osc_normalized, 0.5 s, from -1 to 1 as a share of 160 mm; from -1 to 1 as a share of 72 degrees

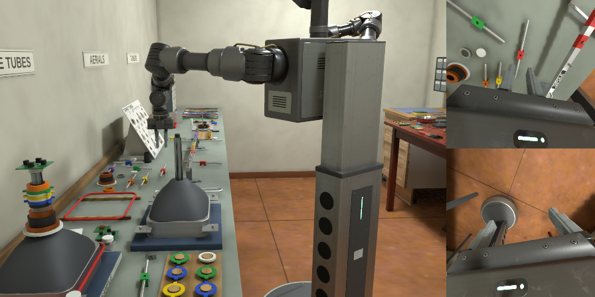R 398 -358 313, 0 0 -100, 11 -99 0, 110. L 609 368 134, 0 0 -100, -52 -85 0, 25. Base. Camera -982 1067 516, 82 -53 -23, -54 -84 -2

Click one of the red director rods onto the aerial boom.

[0.000, 0.000, 0.000, 0.000, 0.000, 0.000, -1.00, -0.015, 0.019, -0.266, 0.000, 0.000, 0.007, 0.55, 0.000, 0.000, 0.000]
